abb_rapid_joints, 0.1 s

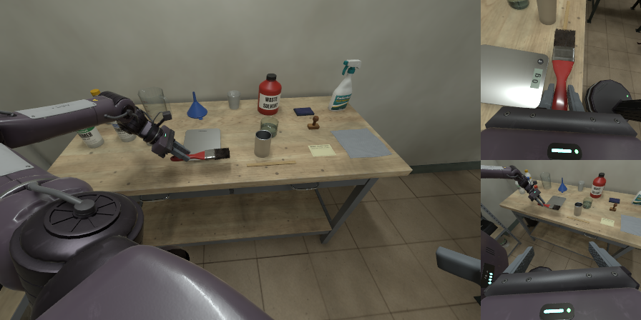R joints 82 72 -32 139 -66 34 -71, 346 -81 398, 25 76 -60, 95 -30 1, 110. L joints 67 106 -86 89 -46 40 -136, 388 546 92, 46 -45 -76, -66 -75 4, 26. Torso joints 781. Camera 115 54 594, 54 45 -71, 64 -77 0
T_ROB_R: MoveAbsJ [82.1,72.2,-31.6,138.6,-65.6,33.8,-71.2], vmax, fine, tool0;
T_ROB_R: g_MoveTo 110.0;
T_ROB_L: MoveAbsJ [66.7,106.3,-86.4,89.0,-46.4,40.3,-136.4], vmax, fine, tool0;
T_ROB_L: g_MoveTo 25.5;
Set_torso [781.1];

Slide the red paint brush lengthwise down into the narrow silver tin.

T_ROB_R: MoveAbsJ [82.2,71.9,-31.8,138.4,-65.8,33.6,-71.3], vmax, fine, tool0;
T_ROB_L: MoveAbsJ [69.1,106.2,-81.0,89.2,-53.9,40.8,-122.0], vmax, fine, tool0;
T_ROB_L: g_MoveTo 0.0;
